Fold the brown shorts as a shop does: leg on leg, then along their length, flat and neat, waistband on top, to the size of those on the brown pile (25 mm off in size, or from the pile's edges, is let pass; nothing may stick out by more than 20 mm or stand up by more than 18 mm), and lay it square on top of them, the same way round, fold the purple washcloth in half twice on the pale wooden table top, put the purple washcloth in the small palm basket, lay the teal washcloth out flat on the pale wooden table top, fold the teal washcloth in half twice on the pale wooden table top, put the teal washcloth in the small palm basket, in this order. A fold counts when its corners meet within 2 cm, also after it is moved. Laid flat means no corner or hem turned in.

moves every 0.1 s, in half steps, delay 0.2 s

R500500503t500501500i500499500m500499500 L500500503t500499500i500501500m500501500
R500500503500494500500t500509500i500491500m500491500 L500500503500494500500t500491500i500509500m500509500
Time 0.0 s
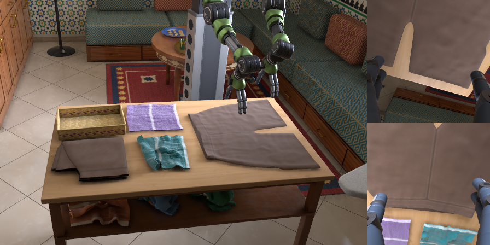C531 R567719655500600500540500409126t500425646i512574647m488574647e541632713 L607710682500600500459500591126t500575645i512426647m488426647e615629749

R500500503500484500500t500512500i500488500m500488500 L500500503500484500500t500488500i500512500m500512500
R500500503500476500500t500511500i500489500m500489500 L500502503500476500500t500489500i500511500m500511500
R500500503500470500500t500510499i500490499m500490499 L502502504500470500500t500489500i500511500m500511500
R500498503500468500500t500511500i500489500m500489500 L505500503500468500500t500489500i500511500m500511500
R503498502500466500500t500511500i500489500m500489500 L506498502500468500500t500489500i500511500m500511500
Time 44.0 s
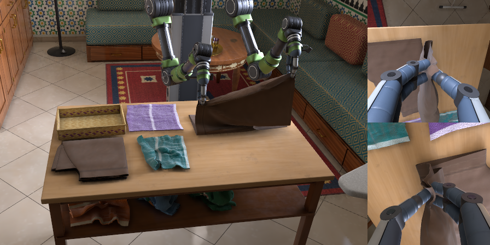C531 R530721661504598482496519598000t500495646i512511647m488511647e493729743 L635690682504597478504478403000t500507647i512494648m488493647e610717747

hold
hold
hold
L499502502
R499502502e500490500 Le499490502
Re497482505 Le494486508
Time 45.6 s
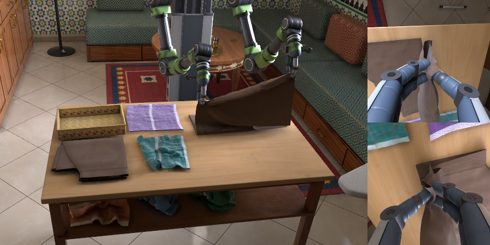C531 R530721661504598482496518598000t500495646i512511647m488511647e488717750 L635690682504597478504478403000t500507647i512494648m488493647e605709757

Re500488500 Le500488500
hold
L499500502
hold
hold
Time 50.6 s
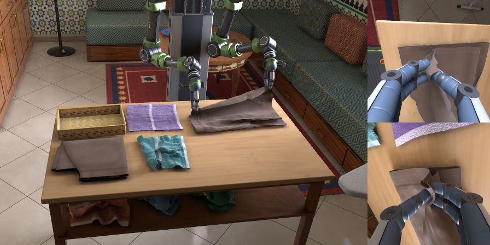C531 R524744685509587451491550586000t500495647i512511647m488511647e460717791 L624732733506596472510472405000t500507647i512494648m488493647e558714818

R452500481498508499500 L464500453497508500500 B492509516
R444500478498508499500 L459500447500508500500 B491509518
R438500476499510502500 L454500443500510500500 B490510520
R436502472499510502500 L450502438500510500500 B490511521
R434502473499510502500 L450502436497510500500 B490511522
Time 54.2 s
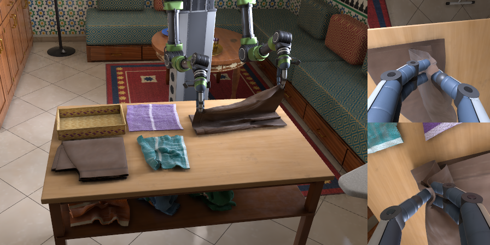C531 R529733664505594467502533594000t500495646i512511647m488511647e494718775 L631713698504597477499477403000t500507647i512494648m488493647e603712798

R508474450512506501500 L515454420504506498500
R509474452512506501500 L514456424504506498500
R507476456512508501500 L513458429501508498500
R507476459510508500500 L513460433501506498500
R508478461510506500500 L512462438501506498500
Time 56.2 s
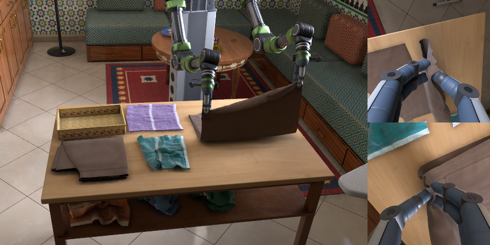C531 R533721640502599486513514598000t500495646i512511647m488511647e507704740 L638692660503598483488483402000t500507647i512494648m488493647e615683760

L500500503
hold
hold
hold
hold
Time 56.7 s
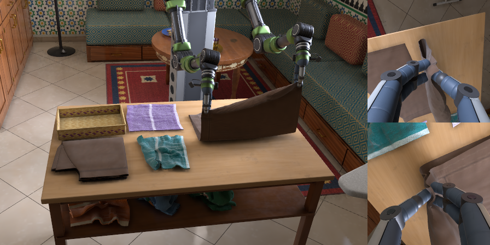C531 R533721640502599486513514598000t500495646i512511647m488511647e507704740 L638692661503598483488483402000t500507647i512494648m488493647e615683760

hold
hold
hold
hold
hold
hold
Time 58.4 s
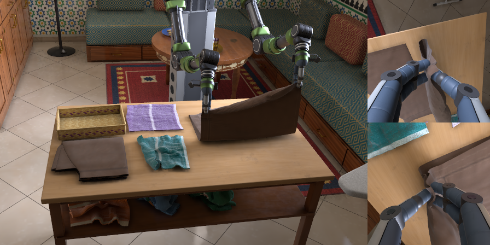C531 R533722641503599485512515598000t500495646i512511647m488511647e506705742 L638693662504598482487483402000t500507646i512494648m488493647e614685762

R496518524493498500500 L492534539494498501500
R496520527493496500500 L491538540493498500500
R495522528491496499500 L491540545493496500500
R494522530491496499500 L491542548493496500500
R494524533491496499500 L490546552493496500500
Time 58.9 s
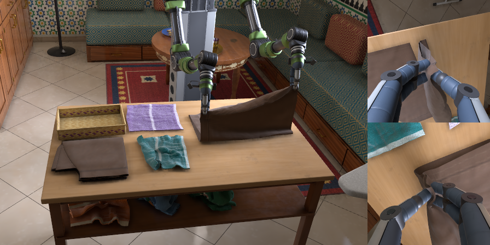C531 R532725646503598480510519598000t500495646i512511647m488511647e504709749 L637700670504597478489478403000t500507647i512494648m488493647e612694770

R495524535490496500500 L491548555493498500500
R494526537490496500500 L489550558493498500500
R492526539490496500500 L489550561490496500500
R491528538488496499500 L488552562490496500500
R492528539488496499500 L488552565490496500500
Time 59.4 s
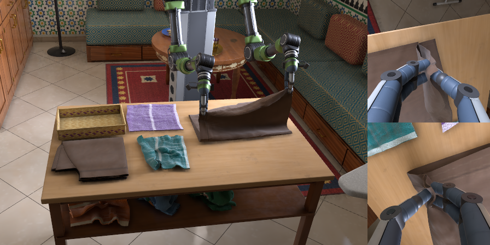C531 R531730652504597474508526596000t500495646i512511647m488511647e500714760 L635709680505596473491473404000t500507647i512494648m488493647e608705784

R491528540488496499500 L488552565491496499500
R493528541488496499500 L487554567491496499500
R493528541488494499500 L487554567490496500500
R493528541487494501500 L486552568490496500500
R492528543487496501500 L486550568490496500500
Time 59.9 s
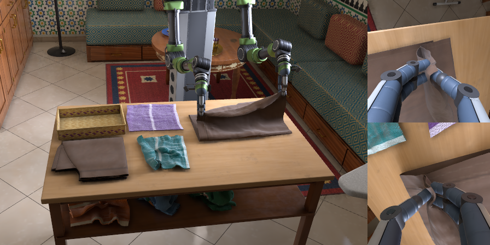C531 R529736661506594465504535594000t500495646i512511647m488511647e495717773 L632722695506594465494465406000t500507647i512494648m488493647e601714804

R492528543488496499500 L488550570491496499500
R490526542488496499500 L489550568491496499500
R491524540490496500500 L488548565490496500500
R491524540490496500500 L488544562490496500500
R492524539490496500500 L488542562491496499500
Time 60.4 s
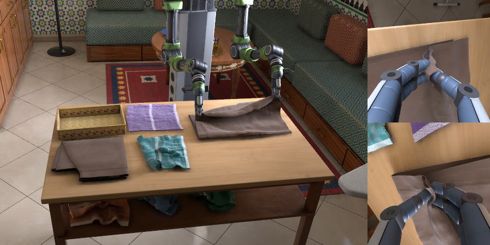C531 R528742670507590457501543590000t500495646i512511647m488511647e489719788 L629733710508591458497458409000t500507647i512494648m488493647e593718825

R494522537490496500500 L489540561493496500500
R493520534491496499500 L489538558493498500500
R493520531491496499500 L489536554493498500500
R494518530493496500500 L491532548493498500500
R495514521 L494522533
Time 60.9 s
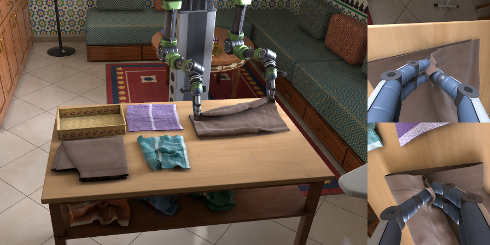C531 R526747678509586450498550587000t500495646i512511647m488511647e484718799 L627742724509587452500452412000t500507647i512494648m488493647e585718842

hold
R500502503498500499500
hold
hold
R499502502
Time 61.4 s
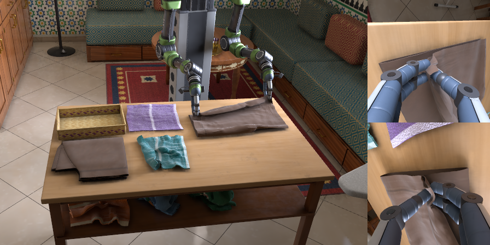C531 R525749682510585448497553585000t500495646i512511647m488511647e481717804 L626746730509586450501449414000t500507647i512494648m488493647e581716849

hold
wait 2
R499502504497500500500 L498504506496500499500
R499504509493500500500 L498508510494498498500
R499506512488500499500 L497510515490498498500
R498508513487498498500 L496510517487500498500
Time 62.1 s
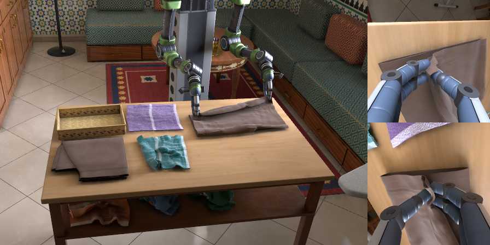C531 R525749682510584447497554584000t500495646i512511647m488511647e481717804 L626746730509586449500449414000t500507647i512494648m488493647e581716850

R497508515487498498500 L496514519485500497500
R497508515485498497500 L495516521484500499500
R497508515485500497500 L495514521484500499500
R499510516484500499500 L497514522484498499500
R499510516484500499500 L497514522485498497500
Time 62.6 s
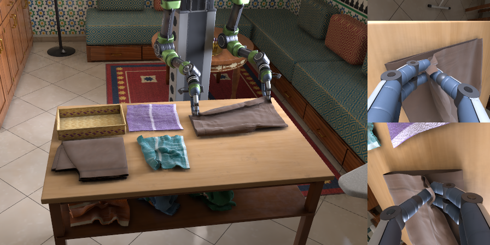C531 R525750685511579439497561579000t500495646i512511647m488511647e478715809 L625749733511580441500441419000t500507647i512494648m488493647e577714856

R498510513487498498500 L498514520485498497500
R499508512490498498500 L497512518487500498500
R499508509491498499500 L498510513490500498500
R500506507493500500500 L499508509
hold
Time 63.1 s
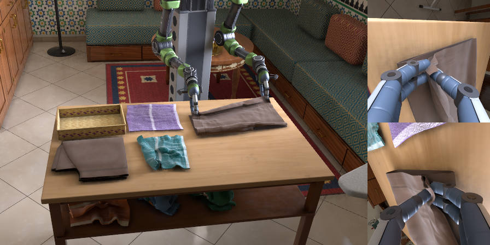C531 R524751687513572431497569572000t500495646i512511647m488510647e475714813 L624751737513573432500432427000t500507647i512494648m488493647e572711861

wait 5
L500504500
hold
hold
hold
R500500500i500494498m500494497
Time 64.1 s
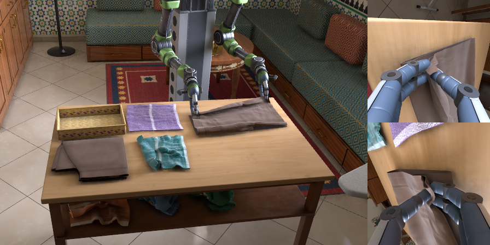C531 R524752688513569429497572570000t500495646i512511647m488510647e474713813 L624752738513571431499430428000t500507647i512494648m488493647e571711861

Rt500503497i500497498m500497498 L499500502t500495497i500504497m500503498
R499500502t500494499i500502500m500502499 Lt500504498i500496498m500495499
Rt500488499i500506500m500506500 Lt500510499i500490499m500490500
R499502502t500487500i500507500m500507500 Lt500511500i500489500m500490500
Ri500505500 L500502503t500509500
R500502507504500501500t500496500 L498502506503500502500t500504500i500496500
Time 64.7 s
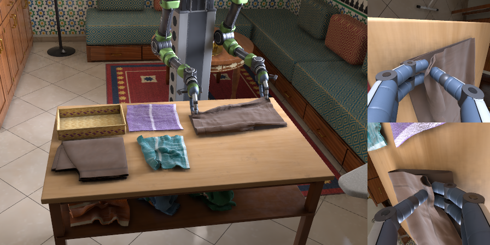C531 R524751688513569429497572570005t500490645i512512646m488512646e474713814 L624752738513571431499430428003t500510645i512491646m488490646e571711861

R497502515510500500500m500501500 L498502510508500503500t500501500m500499500
R494502523514502500500 L497502515513500502500
R493502527518502503500 L496502519516500501500
R495504531520502502500 L495502521518500503500
R497504532520502502500 L497502522519500504500
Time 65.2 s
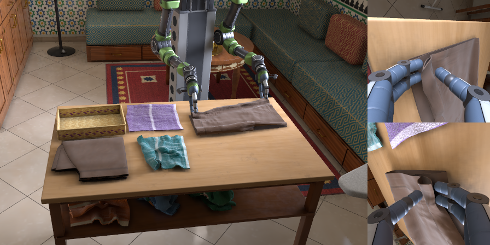C531 R524751690513573433498568573019t500482645i512517646m488517647e473713814 L623751739513574434500433426018t500518645i512483647m488483647e571711862

R494504533520502502500 L497504522519500504500
R495502531520502502500 L498504523519500504500
R496502527519502501500 L499502519517500504500
R497502522516502501500 L499502516515500503500
R497502515 L499502509
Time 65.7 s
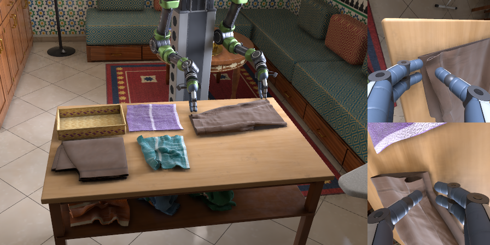C531 R522752698510584446498555584019t500482645i512517646m488517647e471712816 L622752745510584446502446416018t500518645i512483647m488483647e571710862

R500502507504500501500
hold
hold
hold
hold
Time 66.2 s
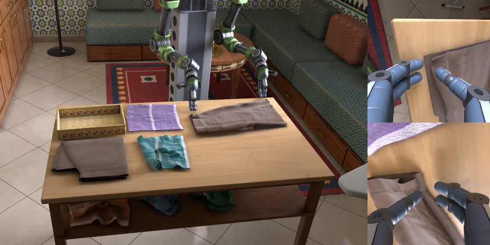C531 R522752700510587451498550587019t500482645i512517646m488517647e471712816 L622752746509586451502450413018t500518645i512483647m488483647e571710862

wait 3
R502504501
hold
hold
R500502500
hold
R500496500502500501500 L500496500503500500500
R500486500504502501500 L500486500506500502500
R501474498509502501500 L501474498509502501500
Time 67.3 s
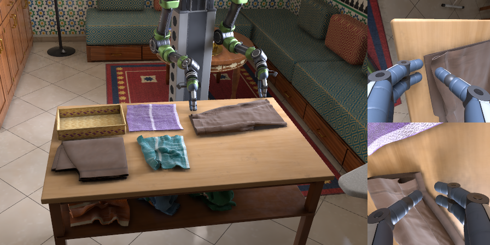C531 R522752700510587451498550587019t500482645i512517646m488517647e471712816 L622752746509587451502450413018t500518645i512483647m488483647e571710862

R501464498516504501500 L502464497514504500500
R502456497520506502500 L503456492519506501500
R505450493523506502500 L504450488522506503500
R507448490525506503500 L503450482525506503500
R508450489527506504500 L504450476528506502500
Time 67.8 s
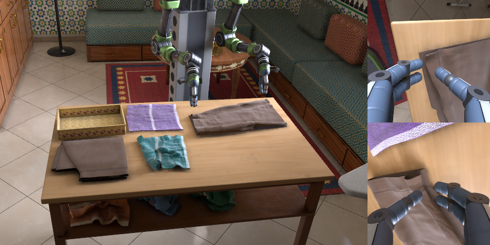C531 R522744700507591460500540591019t500482645i512517646m488517647e474714812 L622744745508591459500459409018t500518645i512483647m488483647e574712859

R509454487527506504500 L505454472528506502500
R512460486528508502500 L506458467527508504500
R512466486525508503500 L507466466525506503500
R510474485522506503500 L507474466522506503500
R509480487519504501500 L505480469518506503500
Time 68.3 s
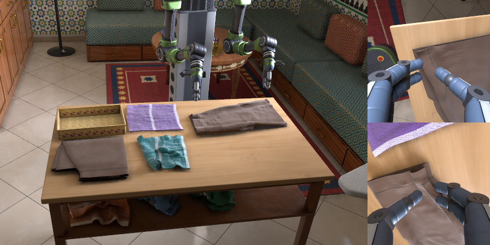C531 R525734697504598479504521598019t500482645i512517646m488517647e483718797 L623734740504598479496479402018t500518645i512483647m488483647e585718842

R508486489514504500500 L504486473516504501500
R505490493510504500500 L503492482
L501496491504502501500
R500500500502500501500 L500500500
hold
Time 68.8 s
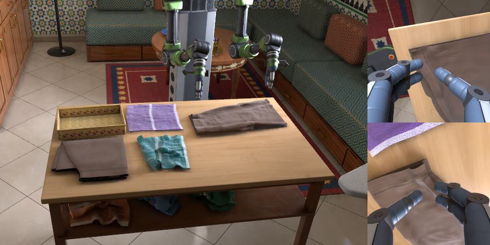C531 R526730695502600491508509599019t500482645i512517646m488517647e491719785 L625730734502600491493491401018t500518645i512483647m488483647e593719826

L499502502500500500500
hold
R503502495500504500500t500491500i500509500m500509500
R508502481501512498500t500483500i500517500m500517500
R513502468501518498500t500476500i500525500m500524500
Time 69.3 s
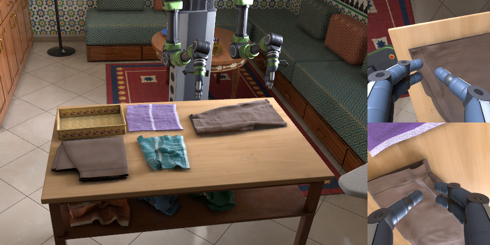C531 R526730694502600491507509599019t500482645i512517646m488518647e491719784 L624730734502600491493491401018t500518645i512483647m488483647e593718825

R517502458501524498500t500473500i500528500m500527500
R519504452501528498500t500479500i500522500m500522500
R521504449500530500500
R521504446503534500500t500494500
R522506444503536500500
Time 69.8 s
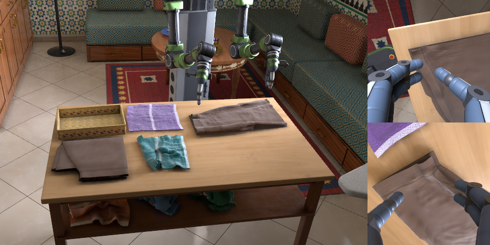C531 R530730686501600492524507597083t500450646i512549647m488549647e496718776 L625730734502600491493491401018t500518645i512483647m488483647e593718825

R523508443503538500500
R525510444501540498500
R525512444501542498500
R522516447501544498500
R520518448501544498500
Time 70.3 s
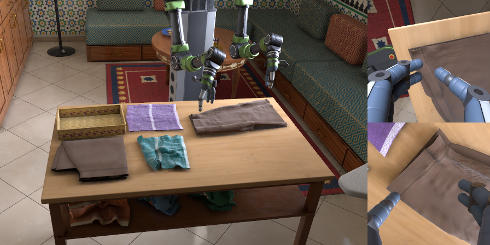C531 R535732674500600494548505588090t500446646i512552647m488553647e504714761 L624730734502600491493491401018t500518645i512483647m488483647e593718825

R520520451501544498500
R518520454503542500500
R517522458503542500500
R514524463503542500500
R513524468501540498500
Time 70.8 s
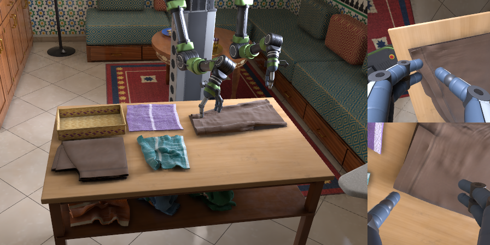C531 R540736661499600497577503564090t500446646i512552647m488553647e512707748 L625730734502600491493491401018t500518645i512483647m488483647e593718825

R512524472501538498500
R510524475501536498500
R508524481501534498500
R507524483501530498500
R505522486501526498500
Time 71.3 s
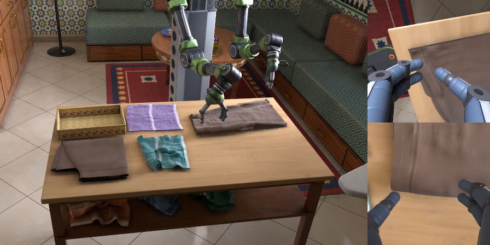C531 R543741654499600499593501537090t500446646i512552647m488553647e517700737 L625730734502600491493491401018t500518645i512483647m488483647e593718825

R505520489501524498500
R503522492501518498500
R502526497
R500532500
R499538502
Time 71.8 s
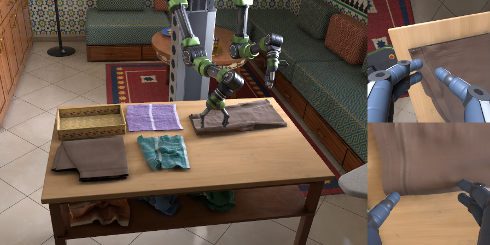C531 R544746651500600500598500519090t500446646i512552647m488553647e520694731 L625730734502600491493491401018t500518645i512483647m488483647e593718825

R499538502
R499538502
R499528502
R499516502
hold
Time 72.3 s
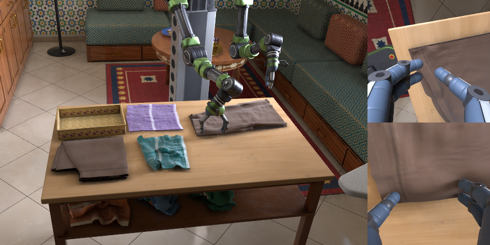C531 R544754651500600500598500519090t500446646i512553647m488553647e520693731 L624730734502600491493491401018t500518645i512483647m488483647e593718825

hold
hold
R503492502
R508476503
R514460505
R517450504
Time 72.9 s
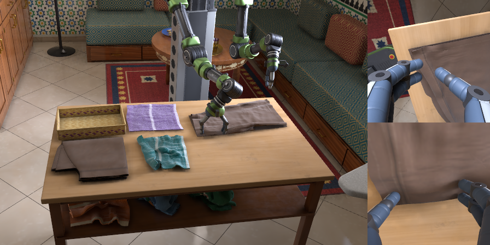C531 R545755651500600500598500519090t500446646i512553647m488553647e520693730 L625730734502600491493491401018t500518645i512483647m488483647e593718825

R517450504
R514458505
R509474504
hold
hold
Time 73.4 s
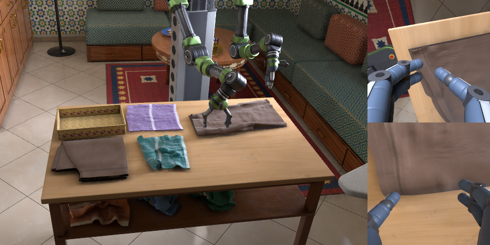C531 R548745652500600500598500519090t500446646i512553647m488553647e522693731 L625730734502600491493491401018t500518645i512483647m488483647e593718825

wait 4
R498500503
hold
hold
hold
R518502503
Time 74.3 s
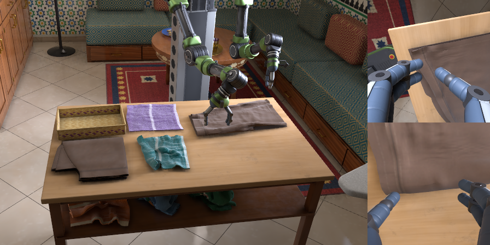C531 R548743652500600500598500519090t500446646i512553647m488553647e522693731 L625730734502600491493491401018t500518645i512483647m488483647e593718825

R537504504500498500500
R547510503500496500500
R542514503
R529520503500496500500
R516522501
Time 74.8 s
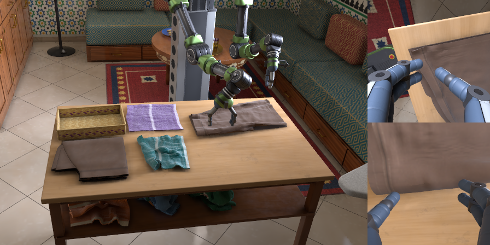C531 R555744653500600500598500520090t500446646i512553647m488553647e525690730 L625730734502600491493491401018t500518645i512483647m488483647e593718825

R506526502
R502530501
R500532500
R499532502
R499532502
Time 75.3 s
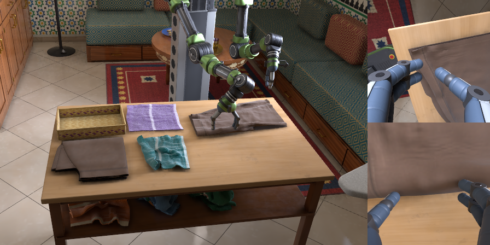C531 R558749653500600500598500522090t500446646i512553647m488553647e527688729 L625730734502600491493491401018t500518645i512483647m488483647e593718825

R499528502
R499520502
hold
hold
hold
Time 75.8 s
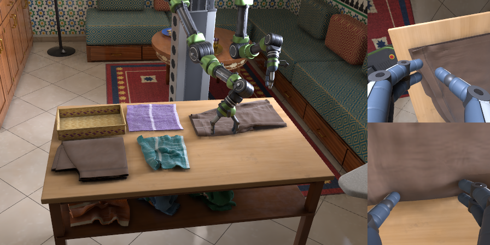C531 R558755653500600500598500522090t500446646i512553647m488553647e528687728 L625730734502600491493491401018t500518645i512483647m488483647e593718825

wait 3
R499490502
R500476503t500500499
R500460507
R499448512
R498444520
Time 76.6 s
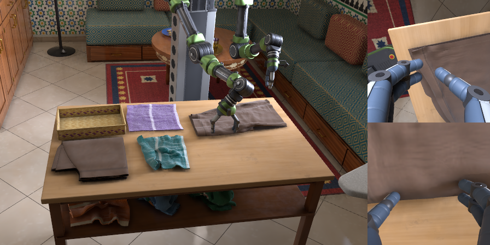C531 R558754653500600500598500522090t500446646i512553647m488553647e528688728 L625730734502600491493491401018t500518645i512483647m488483647e593718825

R499444526t500500501
R500450532
R500460534
R501474530500498500500
R499486522
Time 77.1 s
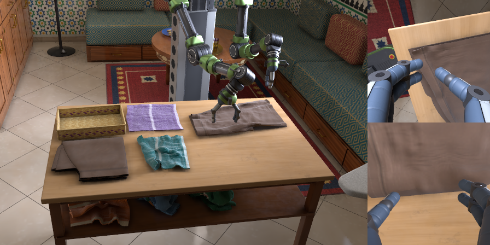C531 R558742657500600500598500522090t500446645i512553647m488553647e526692733 L625730734502600491493491401018t500518645i512483647m488483647e593718825

R499494512
hold
hold
hold
R499496502 L499496502
R499484502e502480497 L499484502e503482492
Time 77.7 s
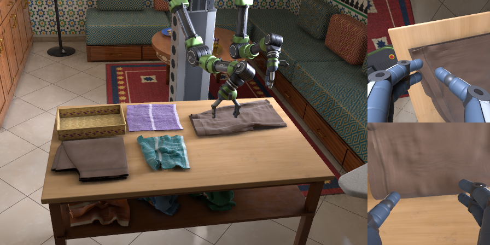C531 R558738661500600500597500523090t500446646i512553647m488553647e526695736 L625730734502600491493491401018t500518645i512483647m488483647e593718825

R499466502e502462497 L499466502e503464492
R499450502e502448497 L499450502e504450491
R499442502e503444495 L499442502e505448489
R499442502e503444495 L499442502e505448489
R499448502e503444495 L499448502e504448491
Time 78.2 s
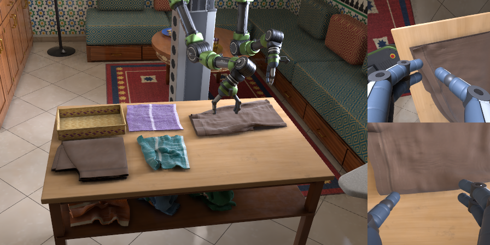C531 R558731661500600500597500523090t500446646i512553647m488553647e526690736 L625723734502600491493491401018t500518645i512483647m488483647e593714825

R499456502e502446497 L499456502e502450494
R499470502e501452498 L499470502e501454498
hold
R499496502
hold
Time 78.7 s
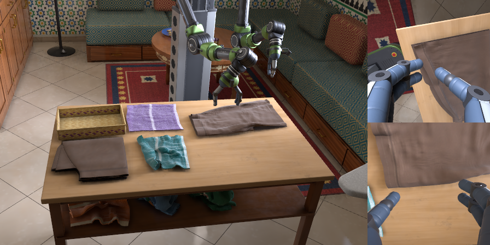C531 R558721661500600500597500523090t500446646i512553647m488553647e526678736 L625713734502600491493491401018t500518645i512483647m488483647e593702825

hold
hold
hold
R500502510500498500500t500506500i500493500m500494500 L496502495500502500500t500507500i500493500m500493500
R501504516500494500500t500511500i500488500m500489500 L495506487500504500500t500515500i500485500m500485500
R504508522500492500500t500511500i500488500m500489500 L492508477501508498500t500520500i500480500m500480500
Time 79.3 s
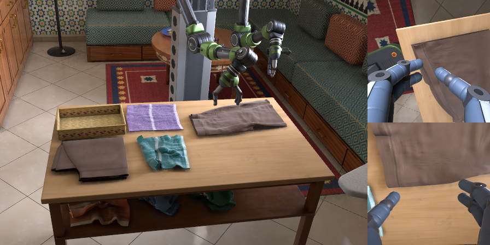C531 R558720661500600500597500523090t500446646i512553647m488553647e526677736 L625713734502600491493491401018t500518645i512483647m488483647e593701825

R506508526500490500500t500510500i500495500m500490500 L492512473503510500500
R508510530500488500500t500503500i500497500m500497500 L491512467503510500500
R509510533500486500500t500502500i500497500m500497500 L489514463502512501500
R509512536500484500500t500502500 L487514459500512500500
R508514540500484500500t500506499i500495500m500496500 L487516456500514500500
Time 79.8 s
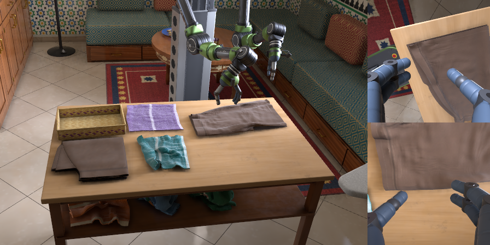C531 R559722666500600500596500529066t500459646i512542647m488541647e525680740 L623714728502600493487493401057t500538646i512463647m488464647e595701821

R509514543500484500500t500501500i500499500m500499500 L486518454501516498500
R512514545500482500500t500505499i500496499m500496499 L486520451503516500500
R514514546500480500500t500499500i500500499m500500499 L485520448503516500500
R513514548500480500500i500501500m500500499 L485520445502516501500
R512516550500480500500i500501500m500501500 L485520445500518500500
